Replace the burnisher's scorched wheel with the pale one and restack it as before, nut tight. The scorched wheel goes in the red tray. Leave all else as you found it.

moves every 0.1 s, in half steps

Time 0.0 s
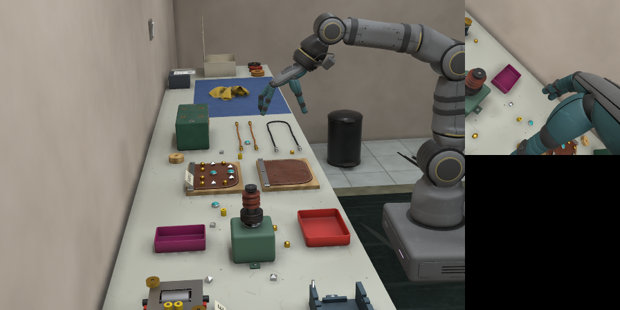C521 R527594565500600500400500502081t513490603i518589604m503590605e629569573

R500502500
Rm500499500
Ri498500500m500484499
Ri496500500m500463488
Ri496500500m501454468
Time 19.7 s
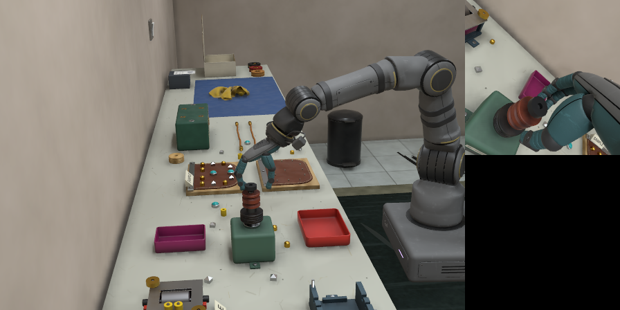C521 R509630537500600500400500509044t512513604i520571605m505566605e611574558

R484502492i501497500
Ri500496500
hold
R499502502
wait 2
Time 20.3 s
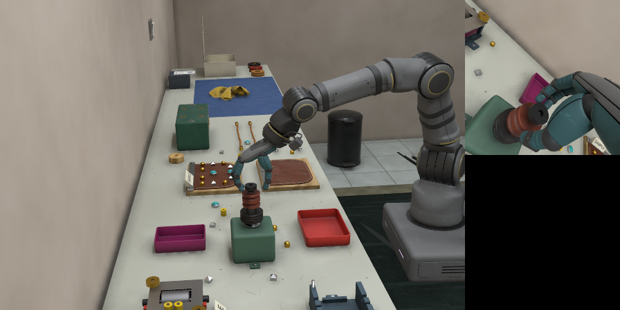C521 R507630537500600500400500508042t512512604i520567605m506567605e609575557

hold
R511500483
R521500465e516498491
R528500459
R530502466
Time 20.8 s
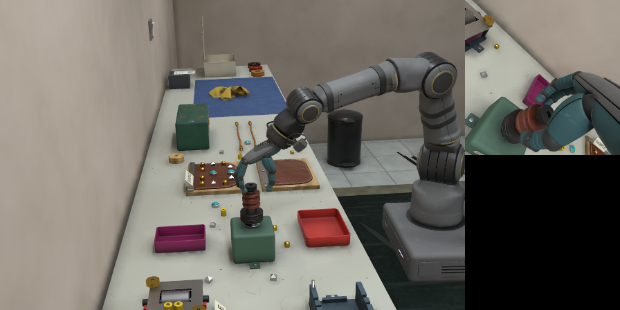C521 R510630532500600500400500508044t512512604i520567605m506571606e611574556

R533502486m500494499
R536502507m499493499
R533502527
R526502544
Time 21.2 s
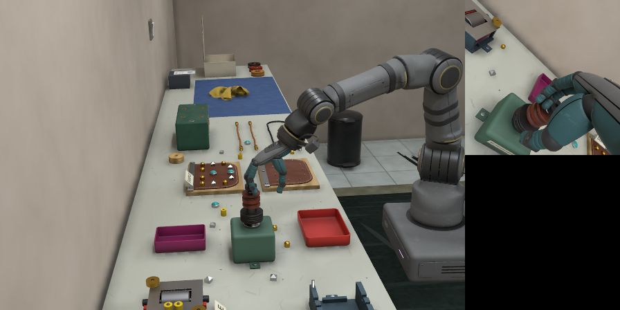C521 R516630531500600500400500507042t512512604i520567605m507567605e615572559

R511504557m498497500
R495506560
R480506548m499503501
R470504536m500503500
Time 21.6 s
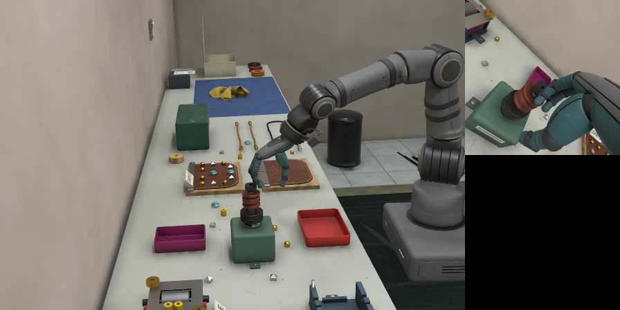C521 R517629540500600500400500508038t512512604i520561605m505563605e617571564

R464504517m501503500
R465504496i500508501
R472504471
R478504456i501508501
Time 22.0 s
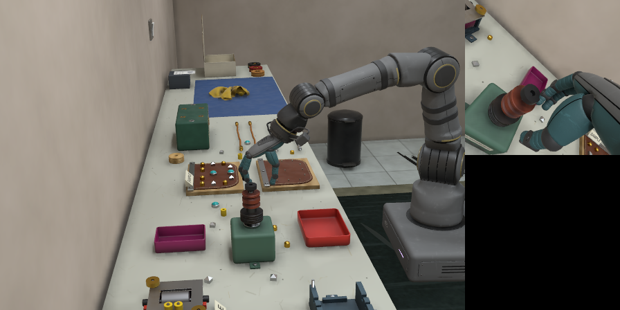C521 R511630542500600500400500509041t512513604i518566605m506566605e613573560

R489504443
R501504441
R514502452i501497500
R522502463i500496500m501494500
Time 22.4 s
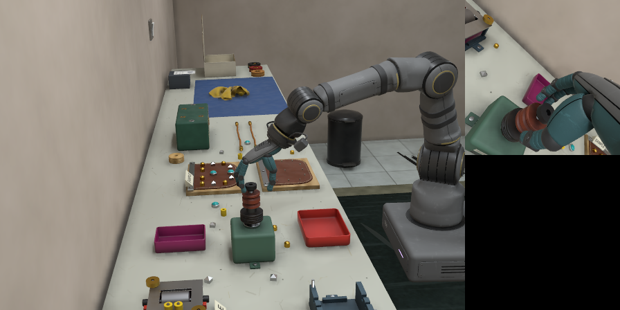C521 R510630532500600500400500509047t512513604i520571606m505573606e611574556

R531502486i500496499m500492499
R534502506m500494499
R533502527m499496500
R525502543
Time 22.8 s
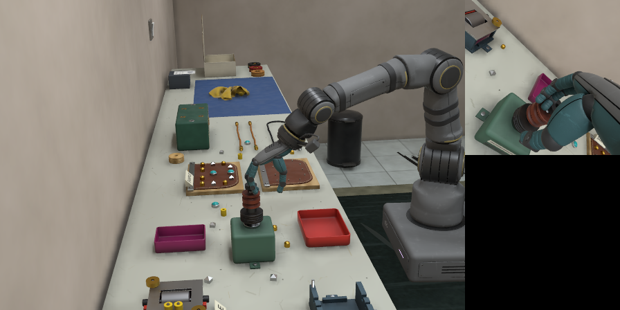C521 R516629531500600500400500508040t512512604i520567605m507564605e615572559

R512504555
R496506556m499503500
R481506546m499504500
R468504535m500503500
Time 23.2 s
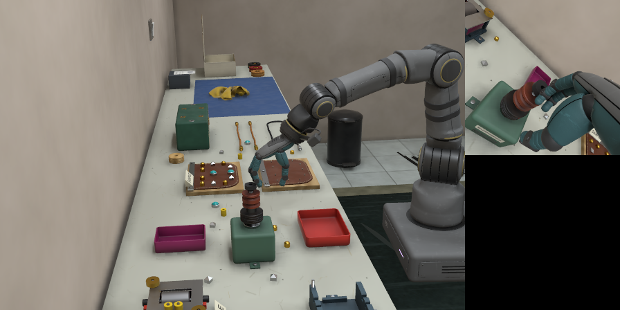C521 R517629540500600500400500508039t512512604i520563605m505564605e617571564

R463504514i500504501
R467504492
R474502471i501503501
R479502458e482514461
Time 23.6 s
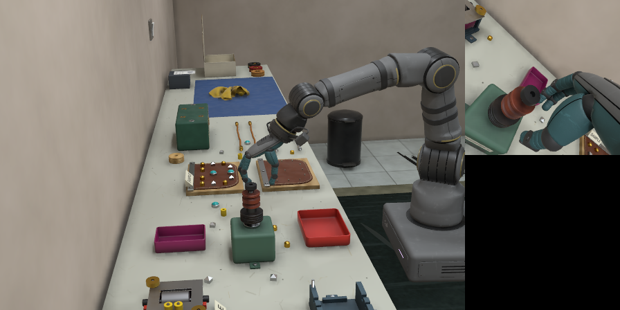C521 R511629541500600500400500509043t512512604i519570606m505566605e613573560

R476502468
R472504483i501495500
R475504497
Ri499498499
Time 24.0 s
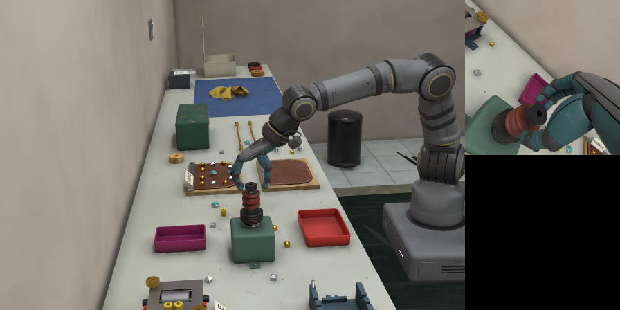C521 R506630537500600500400500508042t512512604i521567606m505566605e609575554

hold
hold
Rt500503500i500497500m500498500
Rt500505500i500495500m500496500
Rm500496500
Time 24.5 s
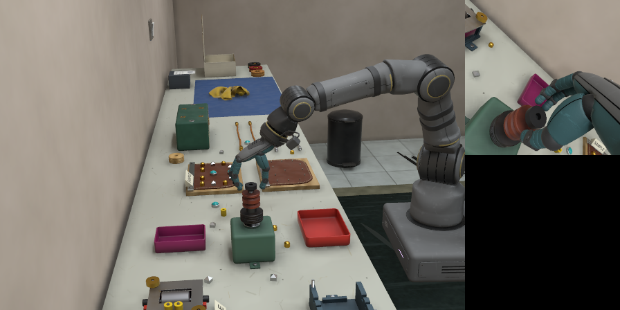C521 R506630537500600500400500508037t513515604i520564605m505564605e609575554

Rt500504500i500496500m500496500
Rt500504500i500496500m500496500
Ri500496500m500496500
Rt500504500i500496500m500496500
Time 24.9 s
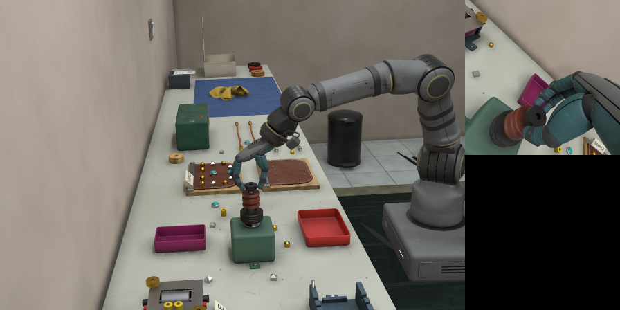C521 R506630537500600500400500508027t513519604i520559605m505559605e609575554

Rt500504500i500496500m500496500
Rt500504500i500496500m500496500
Rt500501500i500501500m501500500
Rt500506498i500498499m500498499
Rt501512497i499495499m500495498
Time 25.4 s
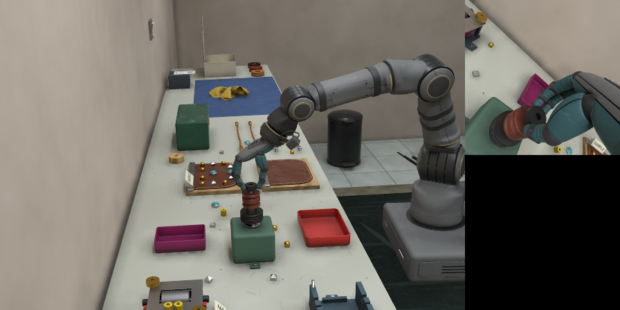C521 R506630537500600500400500508023t513522604i520557605m505557605e609575554

R500502500500498500500t501515495i499492498m500493497
R500500500500484500500t501514496
R500498500500470500500t501514496i499492498m500492497
R499496502500458500500
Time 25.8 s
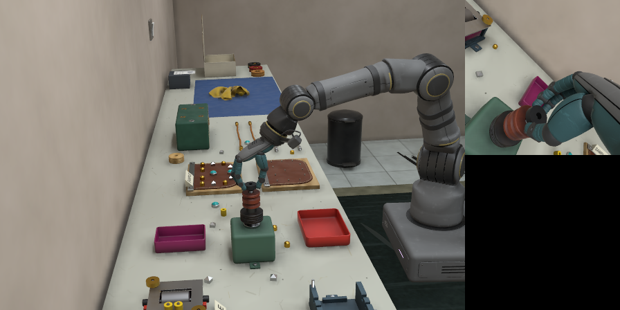C521 R506629537500600500400500500020t513523604i520555605m506556605e608575556

R499490502499458502500
R500478500497470501500
R498468493500488500500
R490468464500506500500
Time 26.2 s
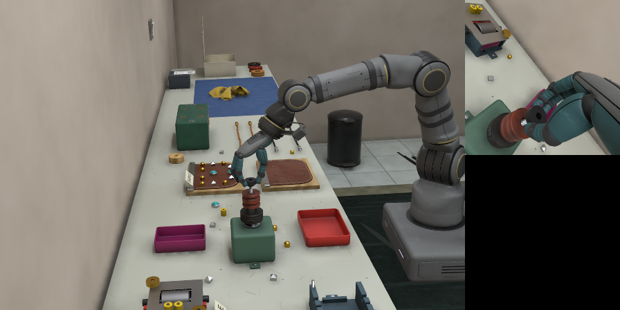C521 R506626537500600500402500481020t513523604i520555605m506556605e608574559

R479480430500520500500
R471504406500528500500
R468532401500532500500
R472564413500528500500
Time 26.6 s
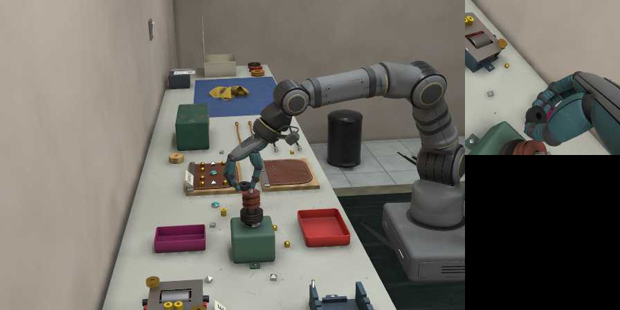C521 R502625523500600500400500495020t513523604i520555605m506556605e603580549

R478592432499522502500
R485610454499514502500
R490620471499510502500
R492624480e487538461
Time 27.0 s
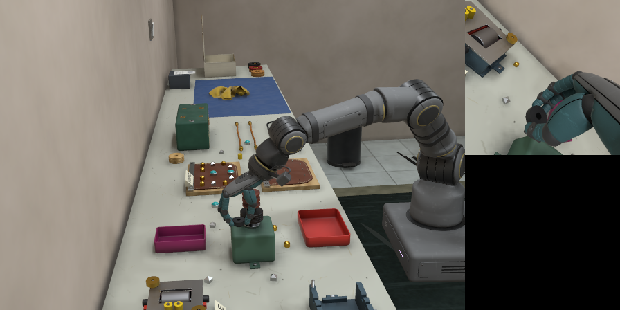C521 R498642513500600500400500506020t513523604i520555605m506556605e598587540

R496624488500504500500e488538464
R498618493e486538469
R499608497e486534476
R500588500e487528483
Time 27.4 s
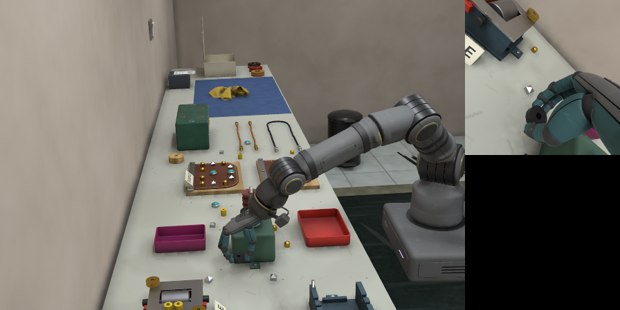C521 R498663511500600501400500508020t513523604i520555605m506556605e596594534

R499562502e490520488
R502536501e496510494
R500516500e499504497
hold
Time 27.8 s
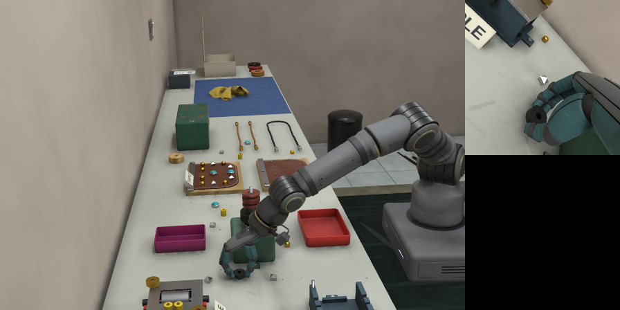C521 R498672511500600500400500508020t513523604i520555605m506556605e594597532

hold
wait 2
Rt501507498i500496499m499496499
R499500502t500501500i500499500m500499500
Rt500499500i500501500m500501500
